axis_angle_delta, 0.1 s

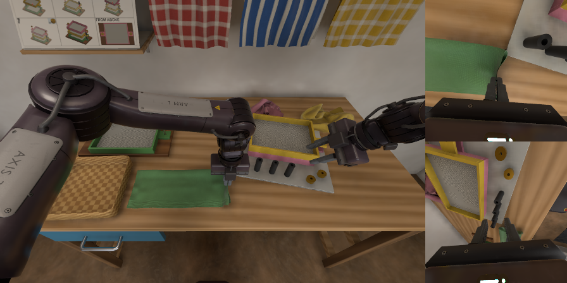R 480 -299 170, 31 42 -85, -94 0 -34, 36. L 461 -52 49, 0 0 -100, 1 -100 0, 2. Base. Head 0 47. Camera 135 -3 596, 68 0 -73, 0 -100 0

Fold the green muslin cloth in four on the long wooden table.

right position: 0.0 0.0 0.0; rotation: -0.98 -0.16 0.15 0.1
left position: 0.0 0.1 0.1; gripper: 0.0
base: 0.0 0.0 0.0
